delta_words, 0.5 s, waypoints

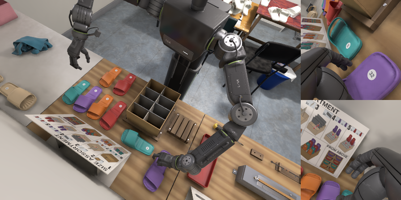R -252 573 517, 16 98 -6, -60 5 -80, 39, tips 13 15 105, 20 66 106, 5 66 105, -8 33 56, -18 33 50. L 157 863 137, -9 99 -14, 85 0 -53, 80, tips 12 7 104, 20 -86 105, 6 -86 105, -8 -34 56, -18 -33 49. Base. Camera 1690, 9 86 51, 99 -11 0

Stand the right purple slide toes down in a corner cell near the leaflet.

R right 61 up 40 near 77 tipnear 4 cw 21 tipright 14 close 10t500502499i500494500m500495500r500501500l501499500 L down 14 away 1 tipaway 0 close 10t500497501i500509500m500504500r500500500l500500499 B500500500
